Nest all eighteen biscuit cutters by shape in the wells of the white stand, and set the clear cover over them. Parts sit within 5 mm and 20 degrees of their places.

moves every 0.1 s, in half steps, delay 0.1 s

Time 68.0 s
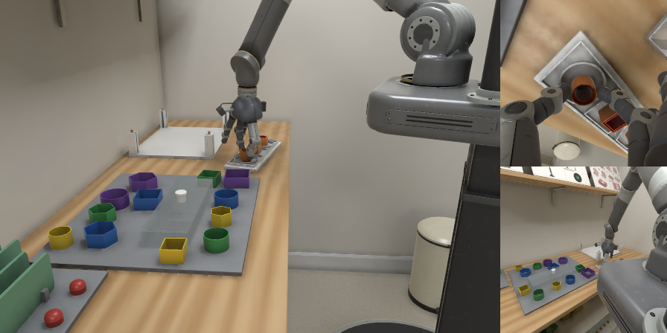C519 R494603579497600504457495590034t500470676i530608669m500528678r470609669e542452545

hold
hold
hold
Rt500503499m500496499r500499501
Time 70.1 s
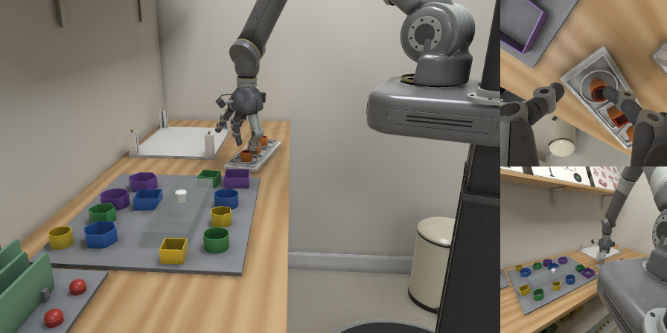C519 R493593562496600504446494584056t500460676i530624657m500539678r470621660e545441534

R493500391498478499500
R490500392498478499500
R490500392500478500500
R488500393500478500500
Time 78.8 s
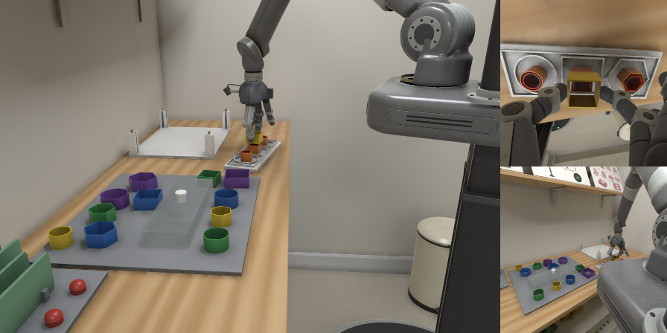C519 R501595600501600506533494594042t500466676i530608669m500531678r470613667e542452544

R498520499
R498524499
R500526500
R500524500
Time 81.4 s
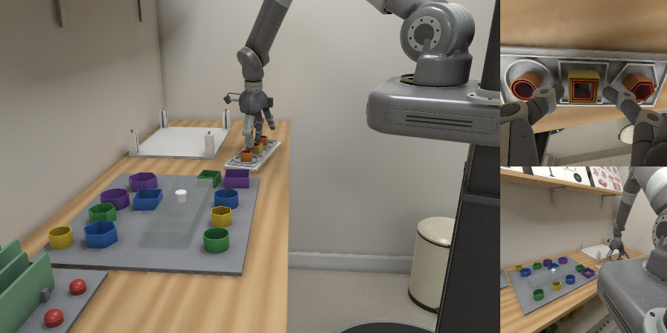C519 R501598599501600506533494594056t500460676i530624657m500538678r470624658e541453545

R454472435
R442486420
R439496414
R439498414
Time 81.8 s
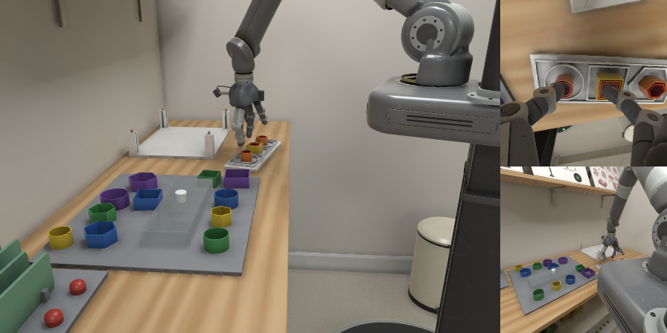C519 R490593584501600506533494594056t500460676i530624657m500538678r470624657e536449534

R438500411
R437500413
R439502414499498502500
R439500414499496502500
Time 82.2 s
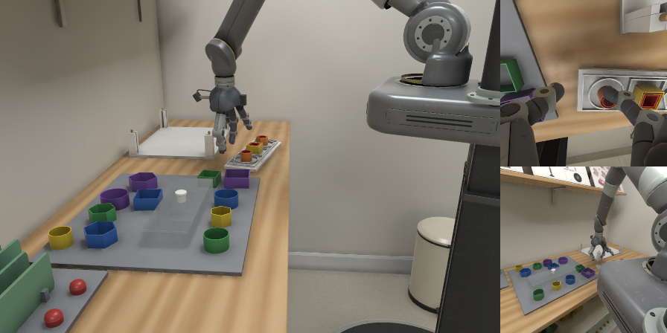C519 R478593567501600506533494594056t500460676i530624657m500538678r470624657e530449525

R439500414501492503500
R439500414501484506500
R439500414502480508500e486500465
R439498414502482508500
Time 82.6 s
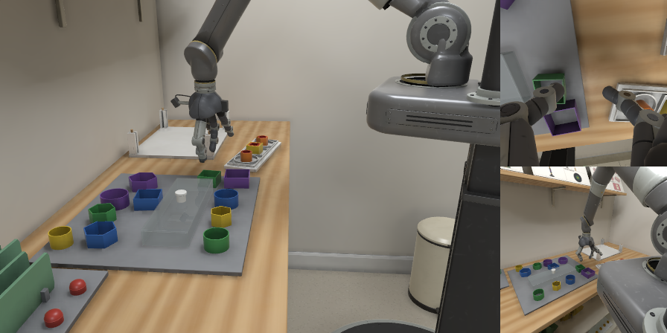C519 R462593545498600506525494597056t500460676i530624657m500538678r470624657e523450513

R440500412502482508500
R440500412502482508500
R439500414499482509500
R439500414499482509500
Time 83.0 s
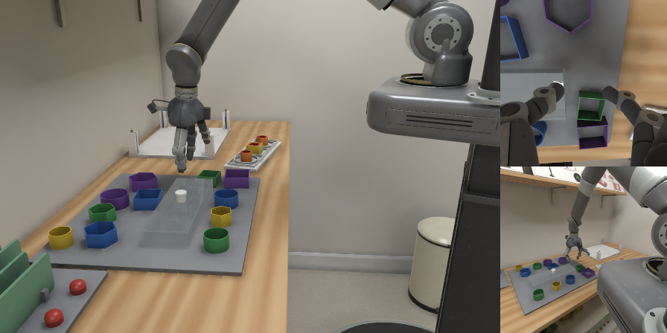C519 R449593526491599507512494599056t500460676i530624657m500538678r470624657e519451504

R440500415500480507500
R439498414499480509500
R439500414499482509500
R440500415499482509500
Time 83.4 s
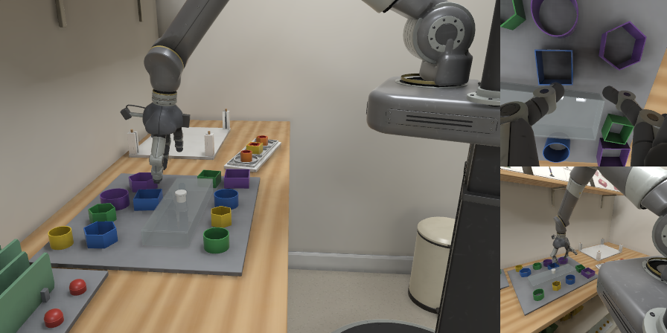C519 R435593507484599505498495600056t500460676i530624657m500538678r470624657e515455495

R439500414499482509500
R439500414499482509500e481528474
R440500415499480509500
R440500415499480509500
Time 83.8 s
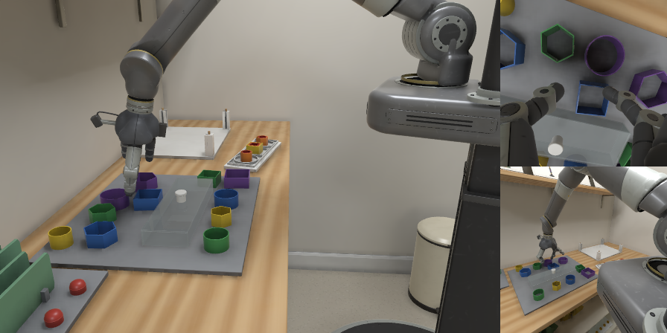C519 R423593490479598502486495599056t500460676i530624657m500538678r470624657e512460490

R439500414497482508500
R439500414496482510500
R439500416496482510500
R442500420497482508500
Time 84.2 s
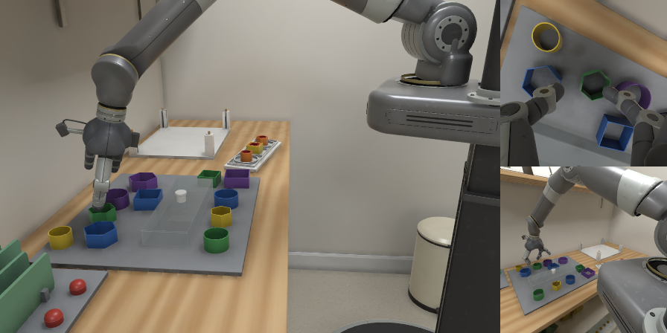C519 R408593469473596497470495595056t500460676i530624657m500538678r470624657e506471482

R449504427497484508500
R458508440497488508500
R471512463498492506500
R487516483498494503500
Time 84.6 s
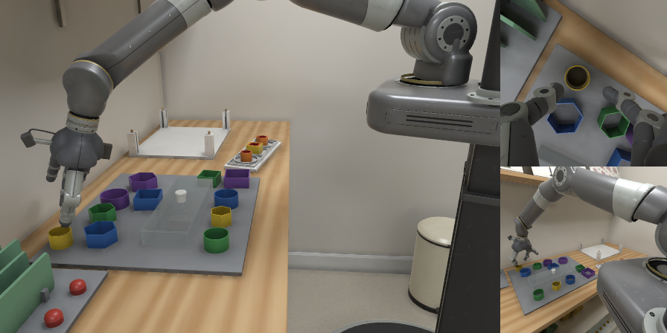C519 R397594454469595492460495592056t500460676i530624657m500538678r470624657e503482477

R496512495
hold
hold
hold
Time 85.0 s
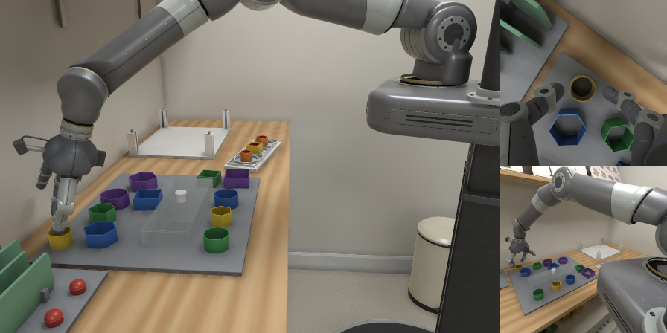C519 R396596452469594491458495591056t500460676i530624657m500538678r470624657e503483477

R499512502
R501524503
R502532501
R500530500
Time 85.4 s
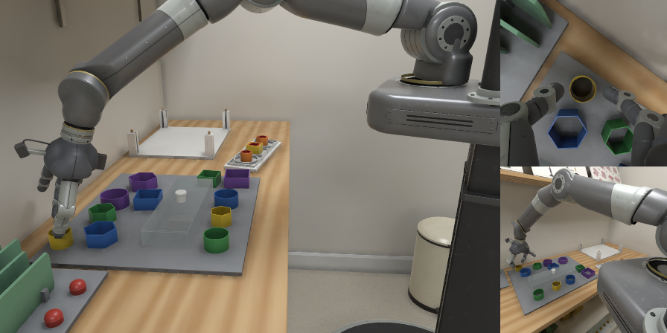C519 R396600453469595491458495591056t500460676i530624657m500538678r470624657e502486477

R500524500
R500518500
R500510500
hold
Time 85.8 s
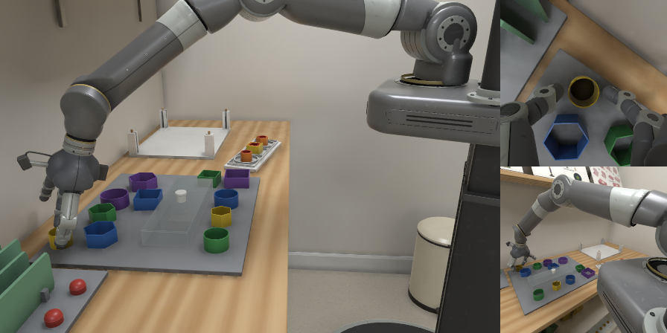C519 R396604453469594491458495591056t500460676i530624657m500538678r470624657e501489477

hold
Rt500505500m500495500
hold
Rt500505500m500495500
Rt500506500m500495500
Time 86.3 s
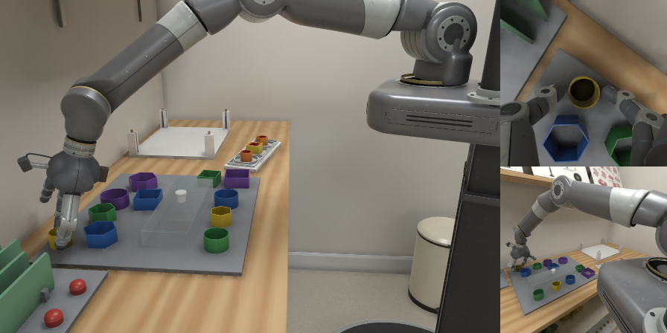C519 R396605453468594491458495591050t500462676i530624657m500535678r470624657e501489477

Rt500506500m500495500
Rt500506500m500495500
Rt500502499i500499501m500496499r500499501
Rt500503499i500494505m500493498r500494505
R500496500i500493506r500493506
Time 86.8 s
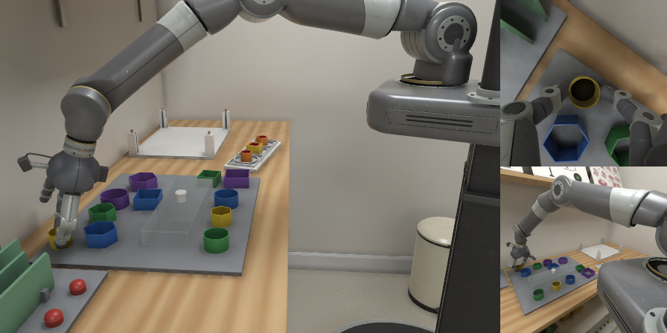C519 R396605452468594491458495591043t500467676i530624657m500533679r470624657e501489477

R500482500t500505499i500492506m500493498r500492506
R502462501i500492506r500492506
R504442505500496500500i500492506r500493505
R512432515500492500500r500493505
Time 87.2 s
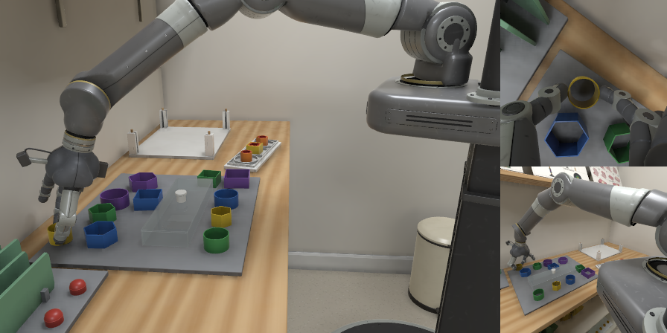C519 R396599453468594491458495591042t500466676i530615665m500531678r470614665e503483477

R533446542500486500500i500495503
R553466569501480498500e523430576
R562486585501476498500e525442592
R563496587498474499500e528454591
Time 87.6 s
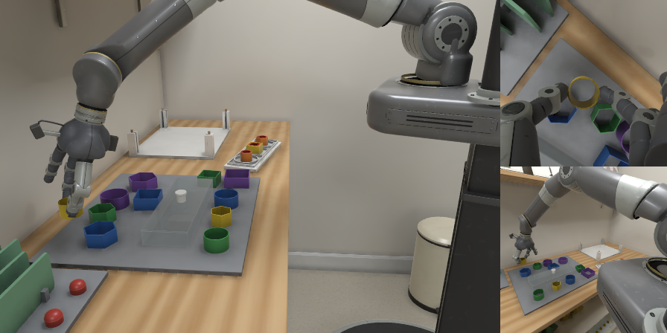C519 R404589463469594488447494585042t500466676i530608669m500531678r470609669e508468491

R565500584498476499500e529464589
R563500583499476497500
R564500586499476497500
R564502586499476497500
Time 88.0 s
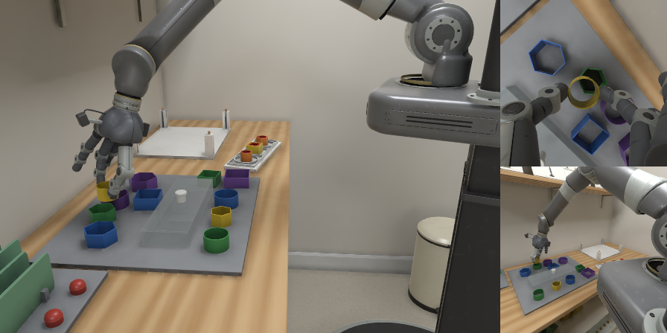C519 R419589482472594482432494573042t500466676i530608669m500531678r470609669e515461510

R564502586499476497500
R564500586498476499500
R564500586498476499500
R564502586499476497500
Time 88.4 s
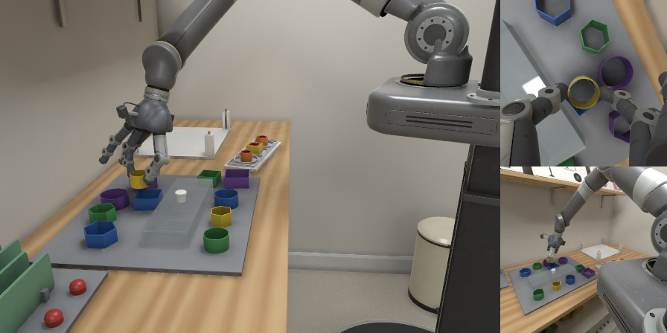C519 R433589500476594477420494560042t500466676i530608669m500531678r470609669e524458528

R563502583499476497500
R565502584499476497500
R564500586498476499500e552508571
R562500585498476499500e552510567
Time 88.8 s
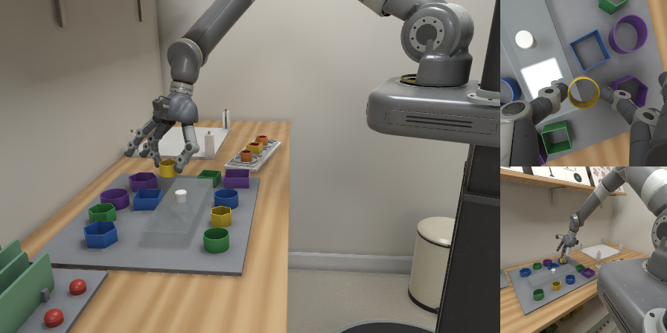C519 R447589519481594473410494544042t500466676i530608669m500531678r470609669e536458543

R562502585501476498500e552508557
R563502583501476498500e549508550
R563500583499476497500
R562500585498476499500
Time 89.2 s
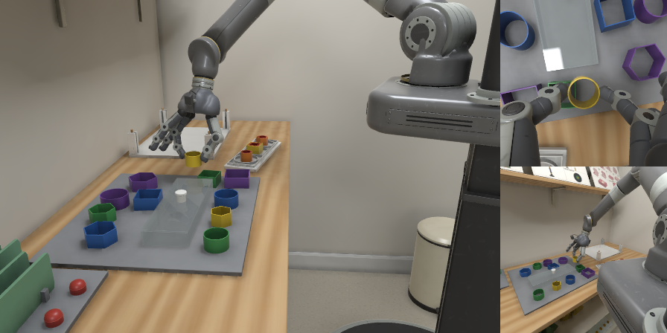C519 R461589537486594470404494526042t500466676i530608669m500531678r470609669e547459555

R562500582498476499500
R563500583501476498500
R563500583501476498500
R563500583501476498500
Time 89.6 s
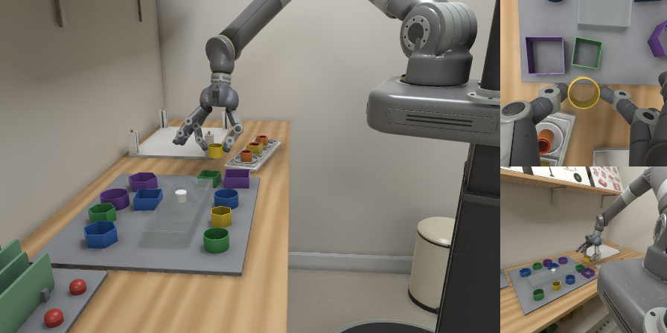C519 R475589555492594468400494508042t500466676i530608669m500531678r470609669e557461563

R562502582499476497500
R559504578499478497500
R551506568500480500500e528520523
R542510557500484500500e521520518
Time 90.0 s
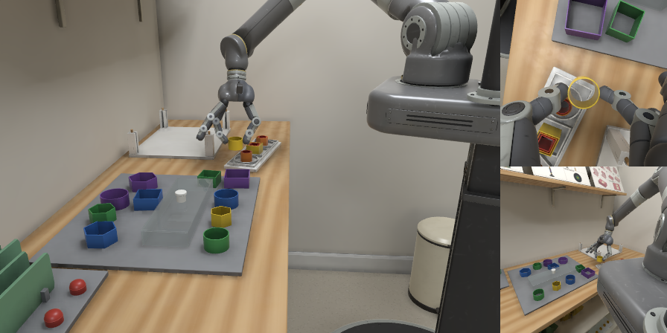C519 R489589573498594467401494490042t500466676i530608669m500531678r470609669e564465568

R527516536501488498500e507518512
R513520517501492498500
R504512505
hold
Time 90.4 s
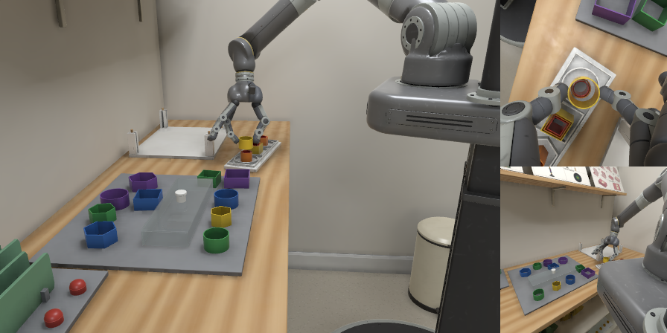C519 R494592580501594467402494482042t500466676i530608669m500531678r470609669e566468570

hold
hold
R498506499501500498500
R497512501499500497500
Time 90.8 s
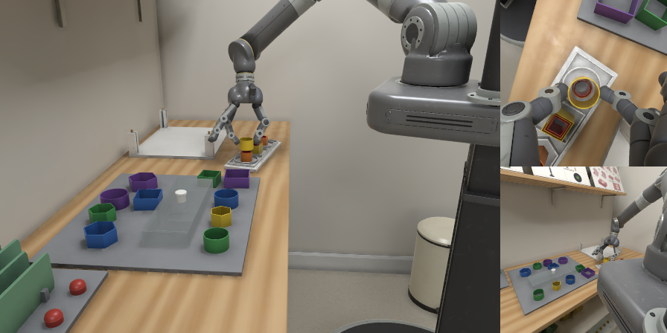C519 R494593580501594467402495482042t500466676i530608669m500531678r470609669e565468570

R498518499
R500520500
R500522500
R500526500
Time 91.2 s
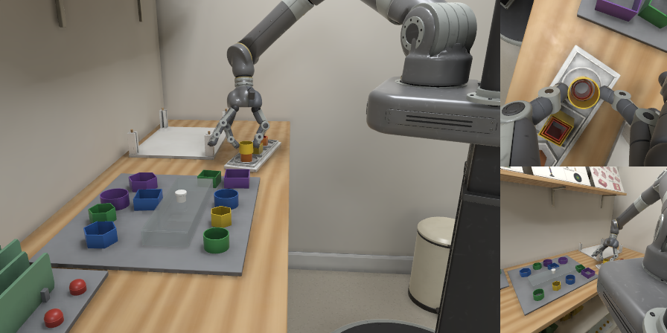C519 R494597580502594467402496482042t500466676i530608669m500531678r470609669e563471571

R500526500
R500522500
R500516500
R500512500
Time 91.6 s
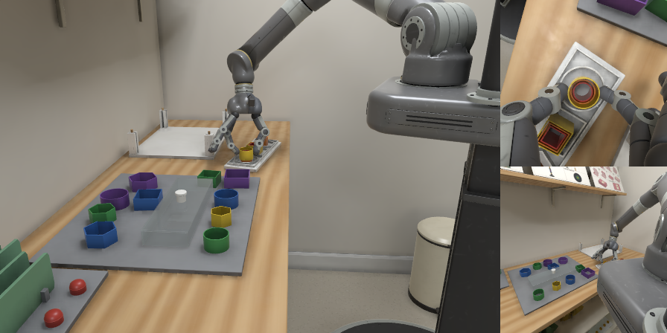C519 R494602580502594467402496482042t500466676i530608669m500531678r470609669e562475572

hold
hold
hold
R500500500t500503499m500497499
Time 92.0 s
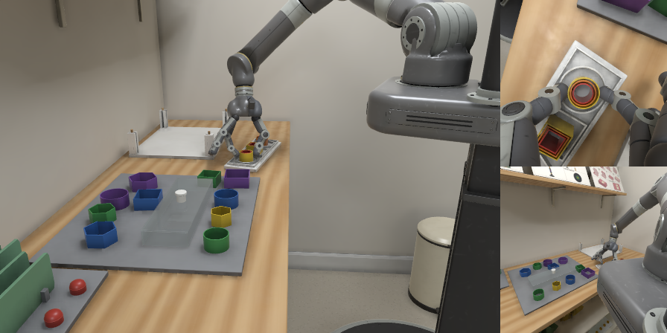C519 R494604580502594467402496482043t500466676i530608669m500532678r470609669e562475572

Rt500499500m500499500
Rt500498500m500501500
Rt500497500m500503500
Rt500496500m500504500
Rt500492500i500505497m500508500r500504497
Rt500491500i500510493m500508500r500510493
Ri500511492r500512491
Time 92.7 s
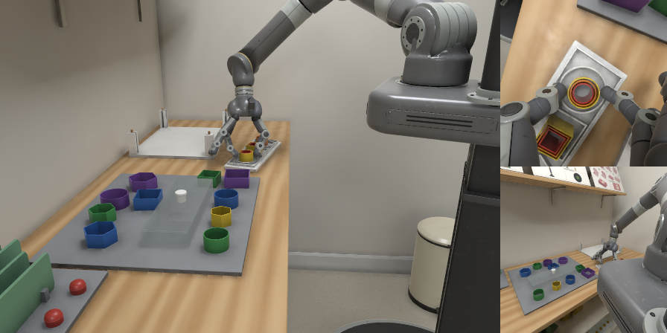C519 R494604580502594467402496482054t500461676i530611668m500538678r470610668e562475572

Ri500510492r500511492
Ri500508494r500507494
R500490500
R500474500i500503498r500502498
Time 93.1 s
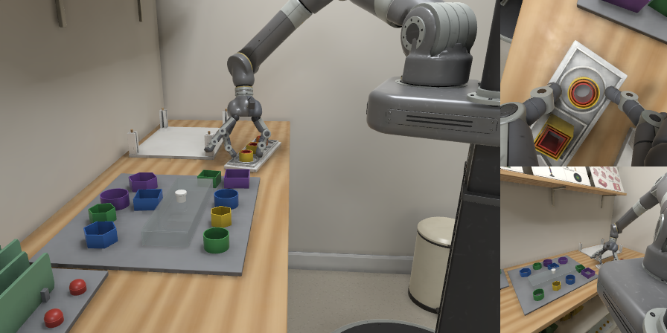C519 R494603580502594467402496482063t500455676i530623658m500542678r470623659e562475572

R499460487
R496454462503498499500r500501499
R491460435506494502500
R489476410506494502500e497452472
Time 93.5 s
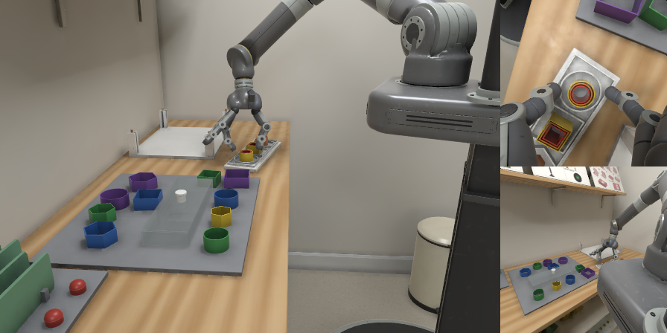C519 R494596576502595468402496482064t500455676i530625657m500542678r470624657e563468569

R489490398506496502500
R487498394506494502500
R488498393506494502500
R488498393506494502500
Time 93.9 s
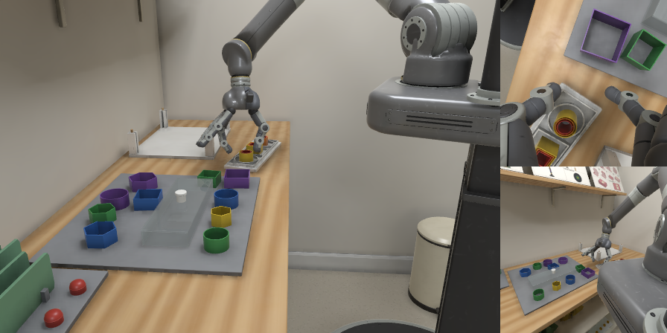C519 R491593555502596473403495477064t500455676i530625657m500542678r470624657e560458562

R488500395508494503500
R488500395508496503500
R488498393506496502500e462476452
R488498393505494503500
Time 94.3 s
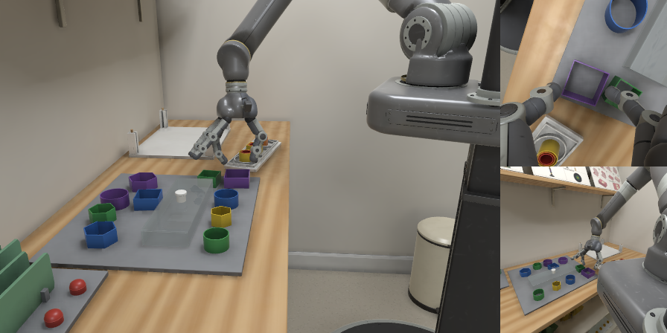C519 R488593529501598480404496473064t500455676i530625657m500542678r470624657e550450549

R487500394507494504500
R487500394508494503500
R488500393506494502500
R488498395505494503500
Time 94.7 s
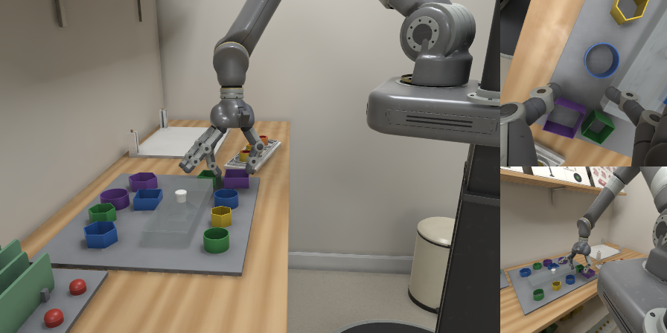C519 R485593505500599485405496469064t500455676i530625657m500542678r470624657e540445534

R489498394507494504500
R487498394508494503500
R488500393508494503500
R488500395507496504500e468498420
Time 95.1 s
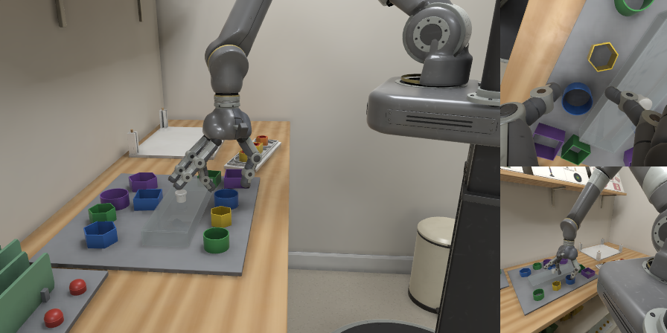C519 R482593482499600490407496464064t500455676i530625657m500542678r470624657e531443515

R488498395507494504500e471500422
R488500395505494503500e474502417
R488504403505496503500e478506419
R492506416505496503500e482510432
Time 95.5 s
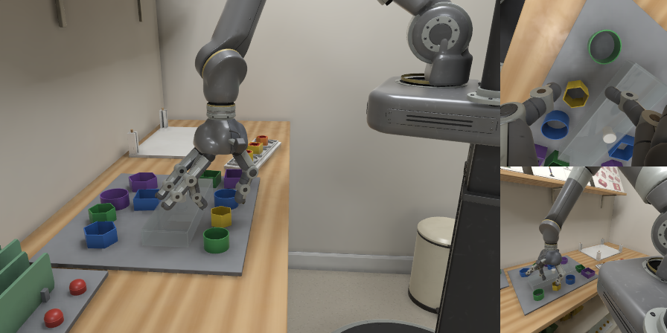C519 R479593459497600495408495461064t500455676i530625657m500542678r470624657e525444498

R494510442505496503500e484512450
R495518466e486514465
R498516485
R499508494499498502500
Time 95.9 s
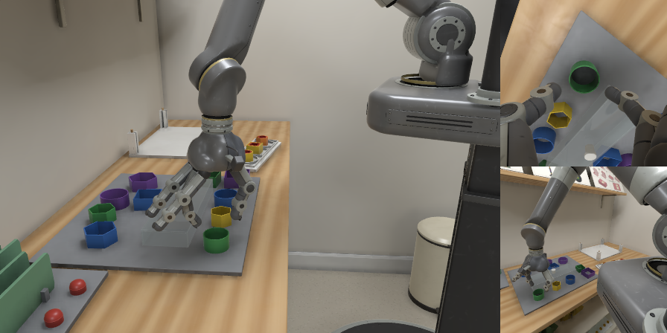C519 R478596448496600498409495459064t500455676i530625657m500542678r470624657e522446489

hold
hold
hold
R500510500
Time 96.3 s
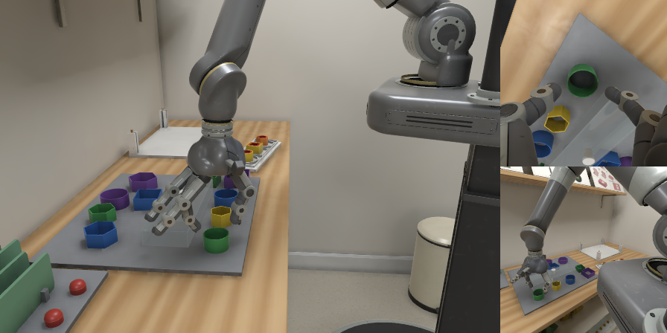C519 R478597448495600498409495458064t500455676i530625657m500542678r470624657e522446489

R500522500
R500530500
R500530500
R502526501
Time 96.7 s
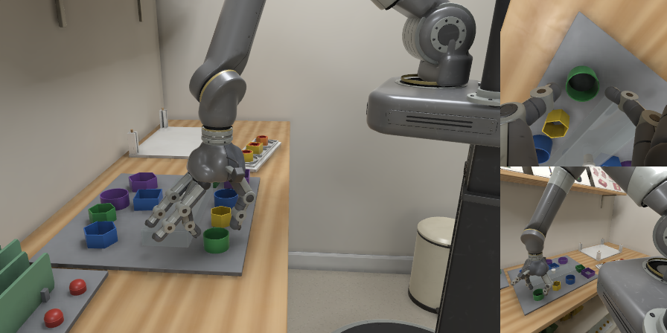C519 R478602447495600498409495458064t500455676i530625657m500542678r470624657e519450487

R500518500
R500510500
hold
hold
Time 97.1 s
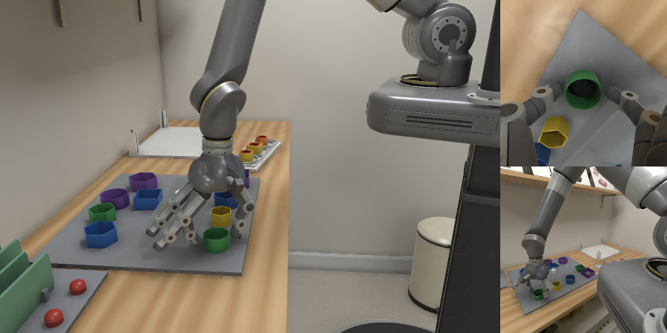C519 R478605447495600498409495458064t500455676i530625657m500542678r470624657e518452486

Rt500505500m500496500
Rm500495500
Rt500505500m500495500
Rt500506500m500495500
Rt500506500m500495500
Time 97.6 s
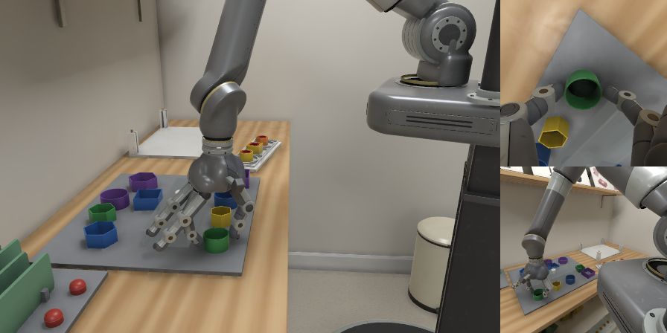C519 R478605447495600498409495458055t500459676i530625657m500538678r470624657e518452486

Rt500506500m500495500
Rt500502499m500497499
Rt500503499i500497503m500494499r500495504
R500496500i500494505r500493506
R500482500t500504499i500493506m500493499r500493506
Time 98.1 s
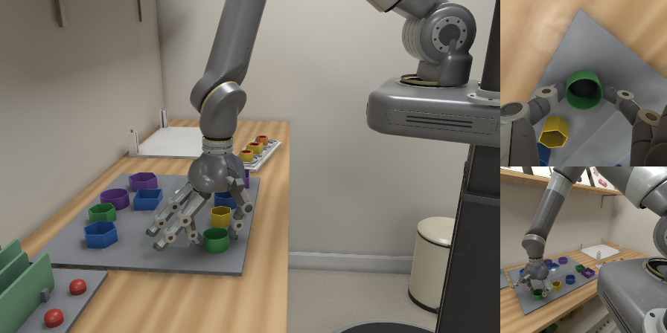C519 R478605447495600498409495458050t500462676i530623658m500536678r470622659e518451486

R502462501i500494505r500493505
R504442509i500494504r500492506
R502430523500502500500t500504499i500496503r500492505
R506446558501504498500i500497502r500494504
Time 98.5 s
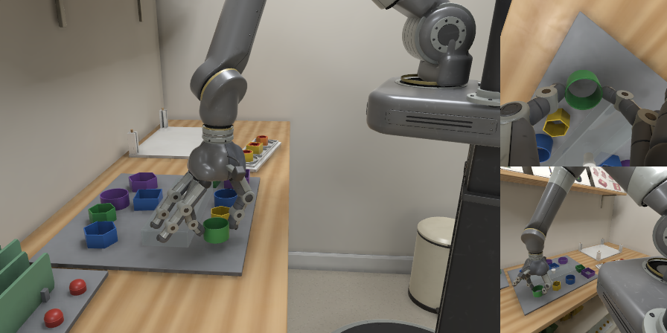C519 R478595449495600498409494458050t500462676i530615665m500535678r470613666e524444491

R511472590501506498500i500495503
R512490607500506500500
R514498608500506500500
R514500608499506497500i500498502r500499501e524492567
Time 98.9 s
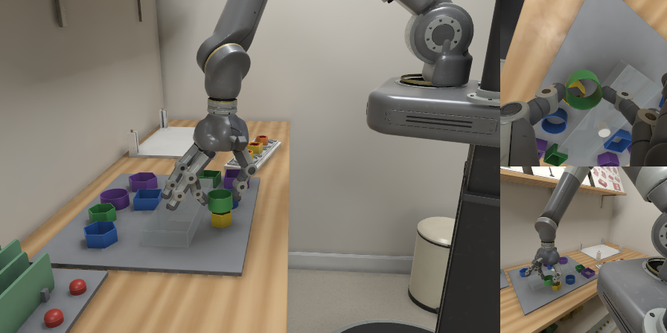C519 R480589468494600498408494462050t500463676i530610668m500535678r470609669e531438503

R513500610501506498500e525496568
R513500610501506498500e528496560
R515500607500506500500i500500499e530496557
R512500607500506500500i500502498
